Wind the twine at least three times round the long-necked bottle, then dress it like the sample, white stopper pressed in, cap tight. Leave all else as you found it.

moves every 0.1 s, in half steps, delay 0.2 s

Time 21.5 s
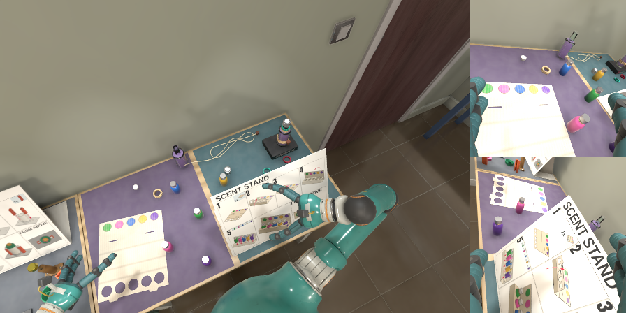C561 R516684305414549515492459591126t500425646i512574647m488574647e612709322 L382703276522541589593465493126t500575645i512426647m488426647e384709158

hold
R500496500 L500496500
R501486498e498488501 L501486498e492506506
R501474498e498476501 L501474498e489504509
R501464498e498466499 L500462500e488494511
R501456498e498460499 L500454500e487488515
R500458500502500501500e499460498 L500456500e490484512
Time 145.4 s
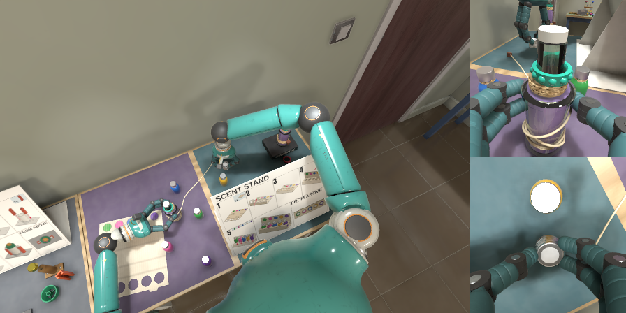C561 R478739373500600500401500512020t500482644i512519646m488519646e549657367 L427735323579524556558500418043t500529645i512469646m488471647e402724218

R435454487500418500500e444498479
R438452475502416501500e446496478
R442456462502414501500e449496476
R446452451500414500500e452486471
R449456439500414500500e452488471
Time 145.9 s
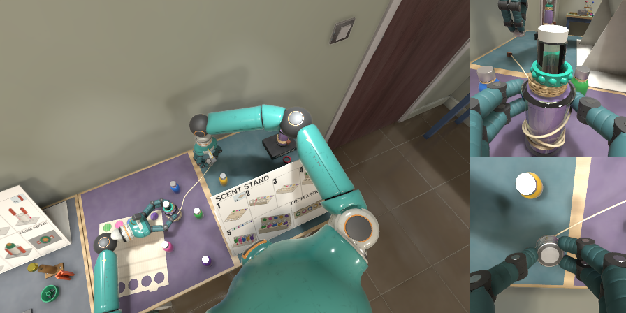C561 R462727371500600500416500445020t500482644i512519646m488519646e535656362 L427735323579524556558500418043t500529645i512469646m488471647e402724218

R452458431500414500500e455490470
R453460428500414500500e456486466
R454458424500414500500e455484462
R454460422500414500500e454490459
R455462426499414502500e454490457
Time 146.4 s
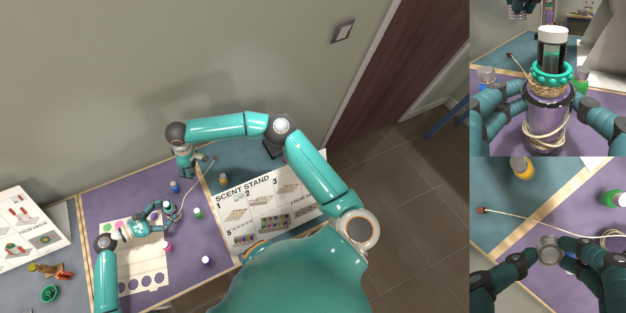C561 R447715354500600500483500401020t500482644i512519646m488519646e522653354 L427735323579524556558500418043t500529645i512469646m488471647e402724218

R457468429500414500500e455492453
R459474427500414500500e454496451
R459484427500414500500e457502450
R462492432499420502500e460504453
R466506438500430500500e465514456
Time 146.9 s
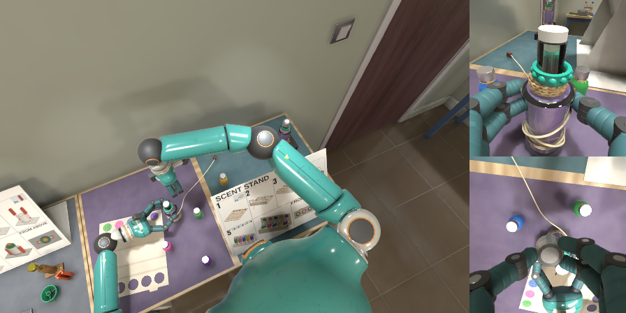C561 R435705334500600500561500421020t500482644i512519646m488519646e509651341 L427735323579524556558500418043t500529645i512469646m488471647e402724218

R473512450500446500500e470512462
R481512465500462500500
R491508483499482502500
hold
R501500502500500500500
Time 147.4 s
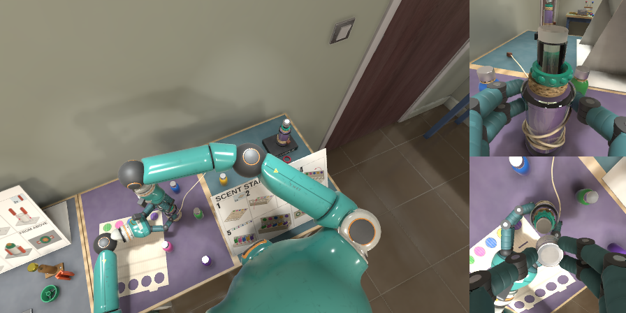C561 R427706319500600500594500465020t500482644i512519646m488519646e500653330 L427735323579524556558500418043t500529645i512469646m488471647e402724218

Ri500476489m500475489
R500500500
hold
R501504504
R502508513
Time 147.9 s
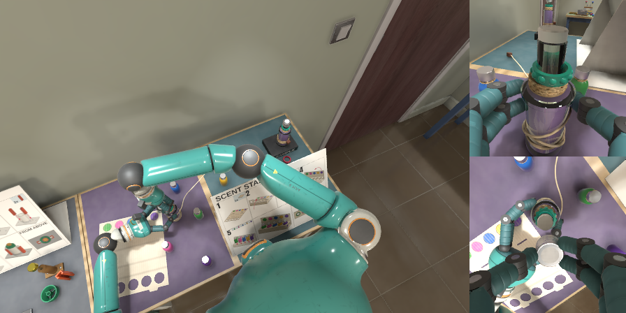C561 R426706318500600500595500470020t500482644i512518646m488519646e500653330 L427735323579524556558500418043t500529645i512469646m488471647e402724218

R503512520
R504516522
R502518521
R501520517
R501520511
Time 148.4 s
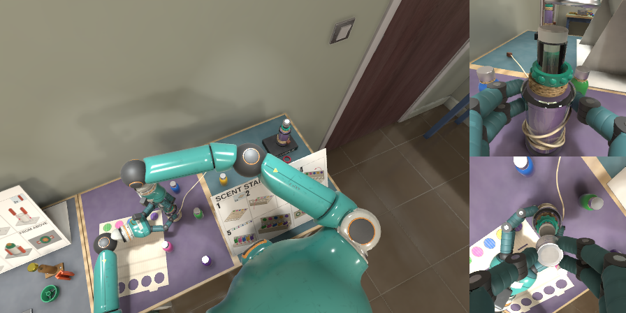C561 R427709322500600500595500470020t500482644i512518646m488519646e501655332 L427735323579524556558500418043t500529645i512469646m488471647e402724218

R501522504
R501520502
R500518500
R500512500
R500508500
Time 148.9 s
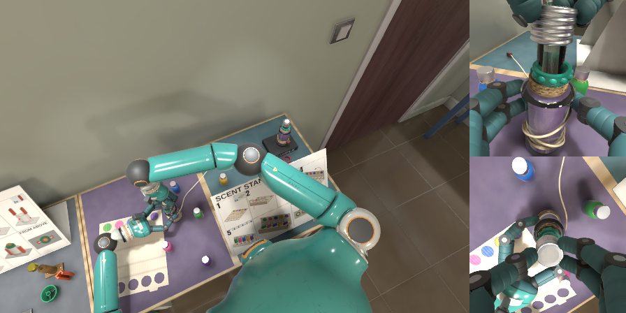C561 R427715324500600500595500470020t500482644i512518646m488519646e501658334 L427735323579524556558500418043t500529645i512469646m488471647e402724218

R500506500
hold
hold
R499506502500528500500
R499506502500560500500e502494501
R501506502500586500500
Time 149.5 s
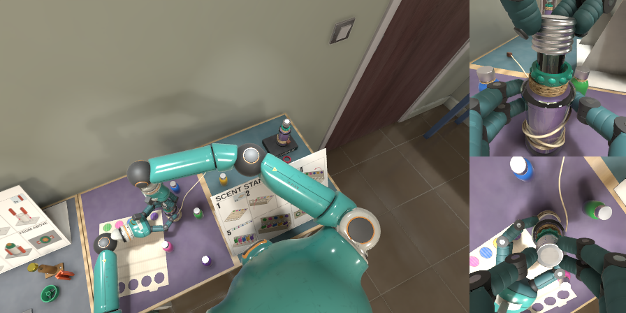C561 R427716324500600500594500467020t500481644i512518646m488519646e501659334 L427735323579524556558500418043t500529645i512469646m488471647e402724218

R501506504502604501500
R503506505502612501500e503494503
R503506503500616500500
R503506503500616500500e504490501
R503506503501614498500
